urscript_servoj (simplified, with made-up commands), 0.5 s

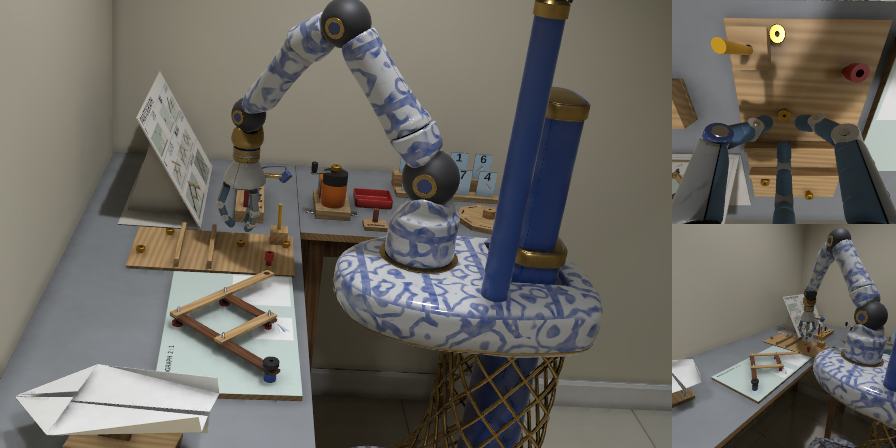R joints 23 32 -12 112 10 37 -101, 419 -231 70, 0 0 -100, 50 87 0, 31, tips 0 -24 147, 20 11 147, -20 12 147. Torso joints 531. Base. Camera 420 1538 862, -11 -91 -40, -99 7 10
servoj([0.4042, 0.5547, -0.2026, 1.9613, 0.1707, 0.6436, -1.7650])
rq_move(200)
set_thumb([0.000, -0.024, 0.147])
set_index([0.020, 0.011, 0.147])
set_middle([-0.020, 0.012, 0.147])
set_torso([0.531])
set_base([0.000, 0.000, 0.0000])

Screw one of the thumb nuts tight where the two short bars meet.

servoj([0.4168, 0.5752, -0.1904, 1.9623, 0.1754, 0.6214, -1.7852])
rq_move(199)
set_index([0.021, 0.011, 0.147])
set_middle([-0.021, 0.012, 0.147])
set_base([0.000, 0.000, 0.0002])
